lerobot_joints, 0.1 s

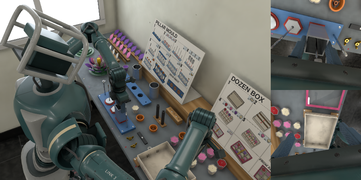R joints 138 74 -128 108 -76 95 -79, 395 -387 232, 0 0 -100, -94 -34 0, 110. L joints 102 31 -108 125 -88 75 -89, 333 85 105, 0 0 -100, -1 -100 0, 45. Torso joints 365. Base. Camera -9 -725 992, 35 66 -66, 88 -48 -1
{"right_j1.pos": 138.5, "right_j2.pos": 73.5, "right_j3.pos": -128.0, "right_j4.pos": 107.9, "right_j5.pos": -75.6, "right_j6.pos": 94.8, "right_j7.pos": -79.4, "right_grip.pos": 100, "left_j1.pos": 102.1, "left_j2.pos": 31.5, "left_j3.pos": -107.9, "left_j4.pos": 124.9, "left_j5.pos": -88.2, "left_j6.pos": 74.8, "left_j7.pos": -89.0, "left_grip.pos": 41, "t1.pos": 365.2, "forward.pos": 0.0, "left.pos": 0.0, "turn_left.pos": 0.0}

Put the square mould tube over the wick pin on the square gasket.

{"right_j1.pos": 138.5, "right_j2.pos": 73.5, "right_j3.pos": -128.0, "right_j4.pos": 107.8, "right_j5.pos": -75.6, "right_j6.pos": 94.8, "right_j7.pos": -79.4, "right_grip.pos": 100, "left_j1.pos": 101.5, "left_j2.pos": 31.4, "left_j3.pos": -108.3, "left_j4.pos": 124.7, "left_j5.pos": -89.0, "left_j6.pos": 74.5, "left_j7.pos": -88.8, "left_grip.pos": 32, "t1.pos": 365.3, "forward.pos": 0.0, "left.pos": -0.1, "turn_left.pos": 0.0}
